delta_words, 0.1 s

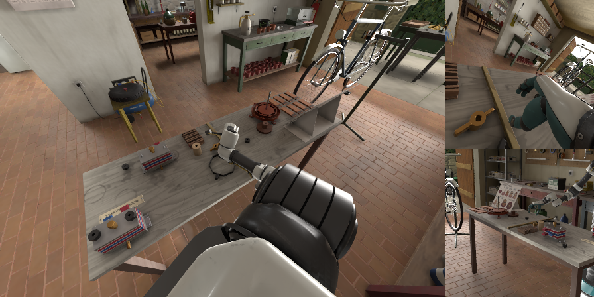R 23 627 647, -6 93 35, 19 -33 92, 52, tips 15 13 124, 24 80 126, 6 81 125, -10 40 66, -21 39 59. Base. Head -50 49. Camera 729, 0 75 66, 100 0 0

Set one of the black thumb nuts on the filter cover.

R right 56 down 13 away 17 tipnear 6 cw 5 tipright 1 close 1t500500500i500500500m500500500r500500500l500500500 B500500500 E500500
